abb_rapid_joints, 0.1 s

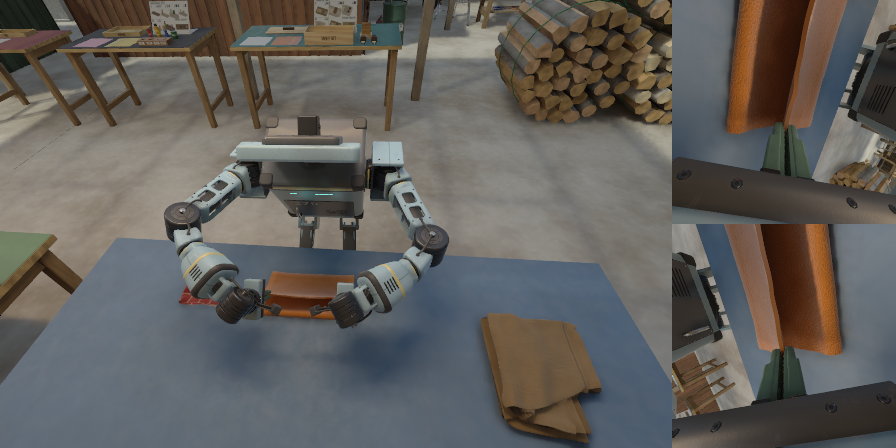R joints 132 23 -110 75 -44 99 -40, 480 -129 882, -62 9 -78, 78 0 -63, 3. L joints 120 24 -90 77 122 -107 -31, 476 120 878, -61 -7 -79, -79 -1 61, 3. Torso joints 332. Base. Camera 975 168 1736, -69 -9 -72, -9 100 -4
T_ROB_R: MoveAbsJ [131.9,22.9,-110.1,75.3,-44.5,99.0,-40.3], vmax, fine, tool0;
T_ROB_R: g_MoveTo 2.9;
T_ROB_L: MoveAbsJ [119.8,24.1,-90.0,76.7,121.7,-107.0,-30.9], vmax, fine, tool0;
T_ROB_L: g_MoveTo 2.5;
Set_torso [331.7];
Set_base [0.0,0.0,0.0];

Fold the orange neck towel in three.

T_ROB_R: MoveAbsJ [128.3,20.1,-110.9,68.4,-43.8,101.9,-43.7], vmax, fine, tool0;
T_ROB_R: g_MoveTo 4.2;
T_ROB_L: MoveAbsJ [118.9,21.0,-93.5,69.5,123.4,-108.1,-35.3], vmax, fine, tool0;
T_ROB_L: g_MoveTo 0.0;
